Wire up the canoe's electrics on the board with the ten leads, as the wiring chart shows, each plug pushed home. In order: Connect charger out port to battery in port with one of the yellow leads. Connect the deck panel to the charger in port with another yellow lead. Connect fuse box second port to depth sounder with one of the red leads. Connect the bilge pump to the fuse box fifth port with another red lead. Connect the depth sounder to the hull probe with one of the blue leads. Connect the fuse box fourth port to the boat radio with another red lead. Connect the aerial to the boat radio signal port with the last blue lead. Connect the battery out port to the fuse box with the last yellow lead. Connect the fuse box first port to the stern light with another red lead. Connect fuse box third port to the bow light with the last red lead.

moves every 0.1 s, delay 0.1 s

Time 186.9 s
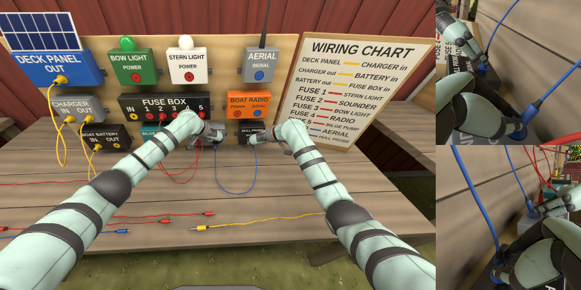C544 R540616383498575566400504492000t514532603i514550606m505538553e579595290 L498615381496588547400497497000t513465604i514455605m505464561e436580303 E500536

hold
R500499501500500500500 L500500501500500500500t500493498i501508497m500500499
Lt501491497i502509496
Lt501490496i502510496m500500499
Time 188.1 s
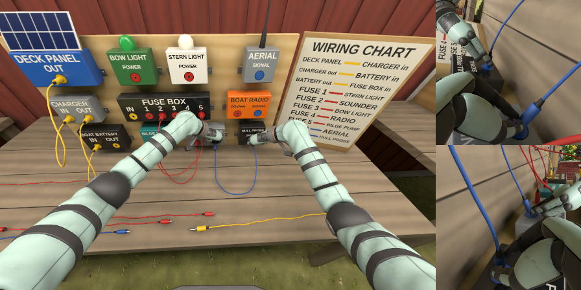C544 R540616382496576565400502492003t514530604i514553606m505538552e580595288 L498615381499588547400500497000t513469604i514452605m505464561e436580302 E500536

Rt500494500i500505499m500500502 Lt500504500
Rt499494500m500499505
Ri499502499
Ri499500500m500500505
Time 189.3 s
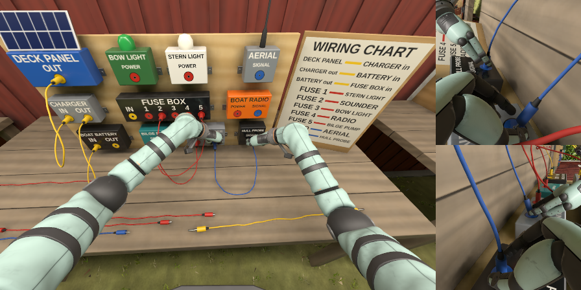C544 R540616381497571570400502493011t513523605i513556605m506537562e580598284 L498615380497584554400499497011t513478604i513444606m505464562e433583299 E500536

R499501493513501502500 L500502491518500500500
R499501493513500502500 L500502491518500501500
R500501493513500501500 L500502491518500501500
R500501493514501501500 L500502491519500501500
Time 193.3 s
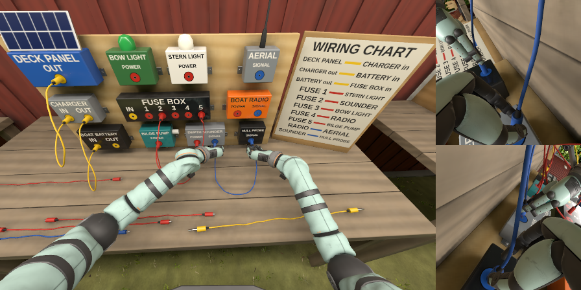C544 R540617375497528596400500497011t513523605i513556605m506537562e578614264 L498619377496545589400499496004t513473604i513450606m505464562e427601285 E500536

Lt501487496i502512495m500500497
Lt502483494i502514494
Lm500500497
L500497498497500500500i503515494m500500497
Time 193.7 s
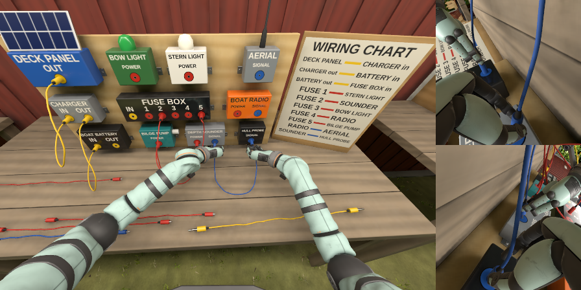C544 R540617375497528596400500497011t513523605i513556605m506537562e578614264 L498619377496545589400499496002t513472604i513452605m505464560e427601285 E500536

L499495499493500499500
L499494500489500499500m500500497
L500493500486500499500
L500492500485500499500
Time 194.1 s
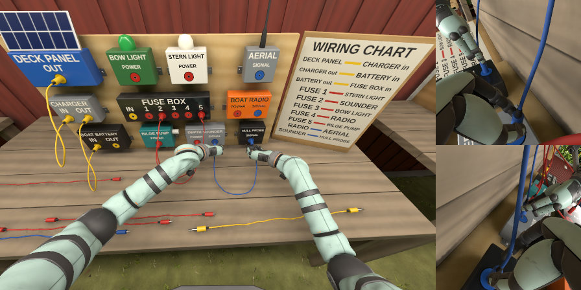C544 R540617375497528596400500497011t513523605i513556605m506537562e578614264 L498618377496553584400500496002t513472604i516452605m505463557e426598288 E500536

L501492500485500499500m500500498e504484514
L501493500487500499500
L501495499491501499500
Lt502486495m500499498
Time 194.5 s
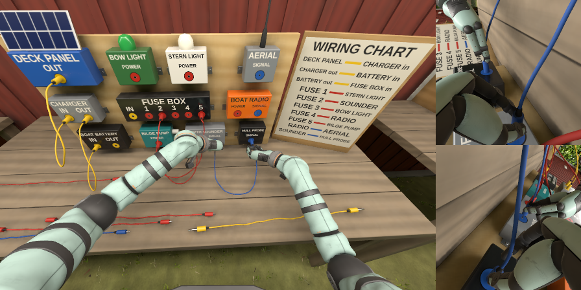C544 R540617375497528596400500497011t513523605i513556605m506537562e578614264 L499616377497570571400500496001t513471604i516452605m505463555e427591294 E500536

L500497499499500500500
hold
hold
hold
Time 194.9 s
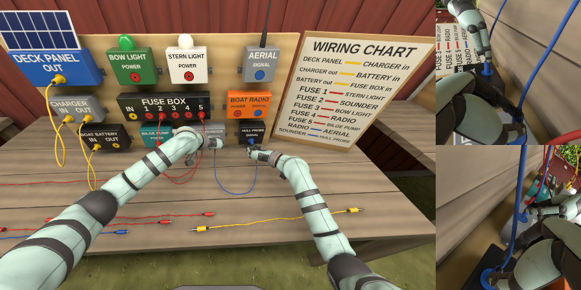C544 R540617375497528596400500497011t513523605i513556605m506537562e578614264 L499616376498573568400500496002t514471604i516452606m505462553e427589295 E500536

hold
L501499499500499500500t503486495
L501498500499497500500
L501498501499497500500
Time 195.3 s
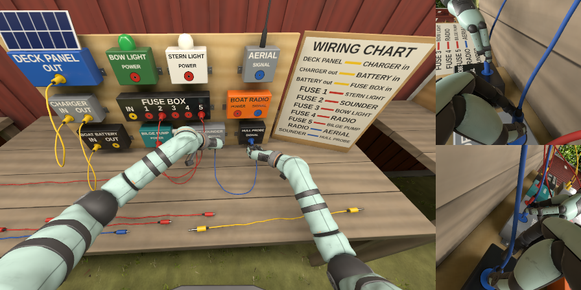C544 R540617375497528596400500497011t513523605i513556605m506537562e578614264 L499616376497573568400500496002t514471604i516452606m505462553e427590295 E500536

L500498502500498500500
L499499502
L499499502
L499499502
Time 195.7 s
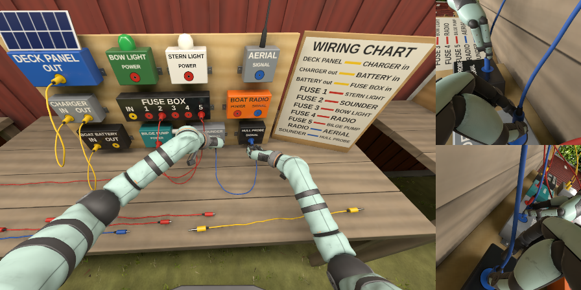C544 R540617375497528596400500497011t513523605i513556605m506537562e578614264 L499616377495574567400500492002t515472604i516452606m505462553e428589295 E500536

L499499502
hold
hold
hold
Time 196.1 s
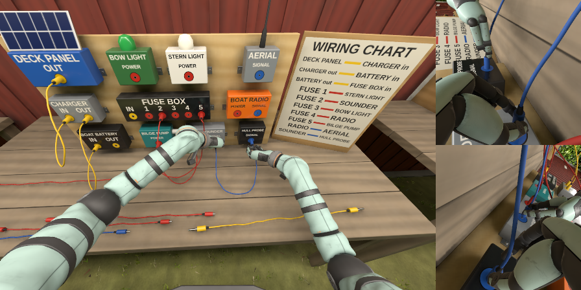C544 R540617375497528596400500497011t513523605i513556605m506537562e578614265 L499616378495574567400500492002t516472604i516452606m505462553e429589296 E500536

L498498501
hold
L498498501
hold
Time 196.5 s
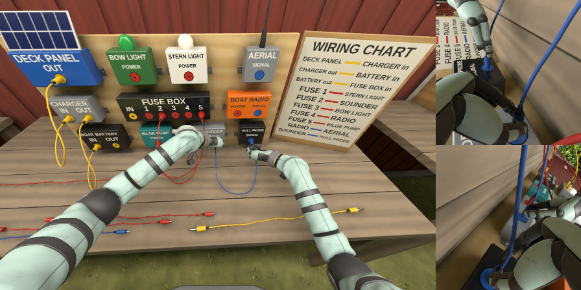C544 R540617375497528596400500497011t513523605i513556605m506537562e578614265 L499616378495574567400500492002t516472604i516452606m505462553e428589296 E500536

hold
L499498500
hold
hold
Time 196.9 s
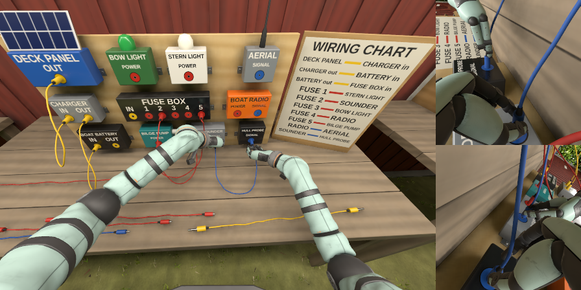C544 R540617375497528596400500497011t513523605i513556605m506537562e578614264 L499616378495574567400500492002t515471604i516452606m505462553e428589296 E500536

L499498501t502482493i500519491
L498498502t504473487i503528484
L498499502500500501500t504471486i504530482
L498499504500500503500t504471485
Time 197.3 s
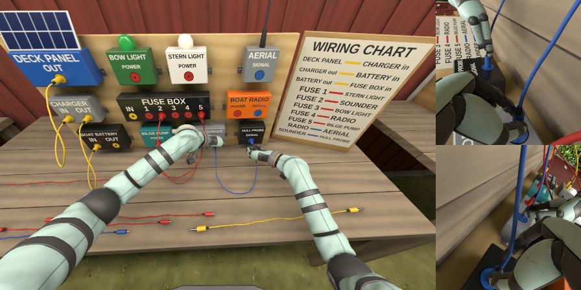C544 R540617375497528596400500497011t513523605i513556605m506537562e578614265 L499615379495574567400500492002t516471604i516452605m505462553e428589296 E500536

L498499506500499508500i506530482
L497499507500499512500t502471485
L496499507
L495500507500500501500
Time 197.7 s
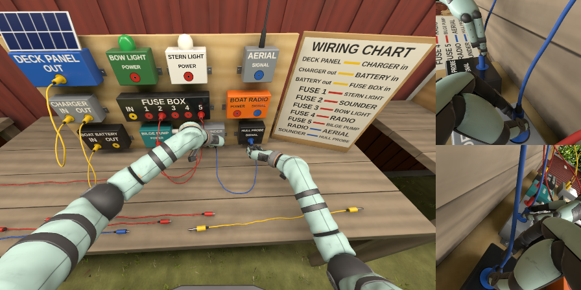C544 R540617376497528596400500497011t513523605i513556605m506537562e577614265 L499615380488573567401490492000t519470603i513452605m505462553e431586299 E500536

L494501507501500494500
L493501506501499487500t497472486
L493501506501499484500
L493501506501499484500
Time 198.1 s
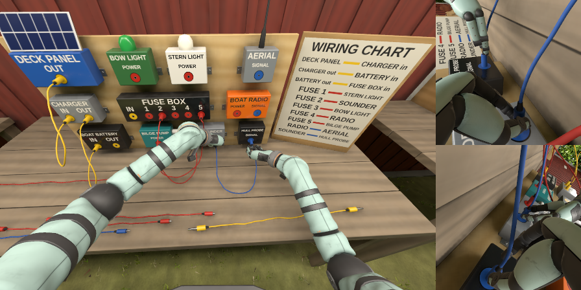C544 R540617376497528596400500497011t513523605i513556605m506537562e577614266 L498615381494574567400498493000t521470603i513452605m505462553e430587298 E500536

L494501506501499487500
L494501506501499491500
L495501506501499495500
hold
